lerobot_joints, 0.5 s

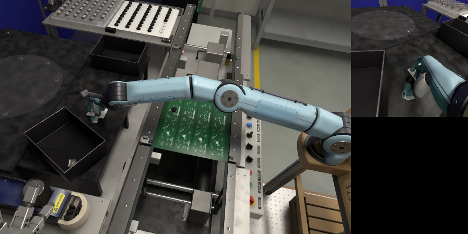R joints 3 75 34 29 118 -49 -89, 1177 -21 25, 33 32 -89, 57 -82 -9, 24, tips 16 20 106, 17 73 108, 6 43 74, -10 40 66, -21 39 60. Torso joints 521. Camera 765 599 867, 6 -64 -77, -98 -19 8
{"j1.pos": 3.4, "j2.pos": 75.2, "j3.pos": 33.7, "j4.pos": 29.4, "j5.pos": 118.1, "j6.pos": -48.8, "j7.pos": -88.7, "grip.pos": 25, "thumb_x.pos": 16.0, "thumb_y.pos": 19.6, "thumb_z.pos": 106.3, "index_x.pos": 16.6, "index_y.pos": 73.4, "index_z.pos": 107.8, "middle_x.pos": 6.4, "middle_y.pos": 43.4, "middle_z.pos": 74.4, "ring_x.pos": -9.8, "ring_y.pos": 40.4, "ring_z.pos": 66.3, "little_x.pos": -21.5, "little_y.pos": 38.9, "little_z.pos": 59.6, "t1.pos": 520.9}

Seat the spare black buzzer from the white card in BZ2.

{"j1.pos": 3.4, "j2.pos": 75.3, "j3.pos": 33.7, "j4.pos": 29.6, "j5.pos": 118.0, "j6.pos": -48.5, "j7.pos": -88.5, "grip.pos": 20, "thumb_x.pos": 17.3, "thumb_y.pos": 23.7, "thumb_z.pos": 105.5, "index_x.pos": 16.9, "index_y.pos": 70.3, "index_z.pos": 107.3, "middle_x.pos": 5.4, "middle_y.pos": 43.4, "middle_z.pos": 74.3, "ring_x.pos": -10.3, "ring_y.pos": 40.4, "ring_z.pos": 66.2, "little_x.pos": -21.5, "little_y.pos": 39.5, "little_z.pos": 59.5, "t1.pos": 520.9}
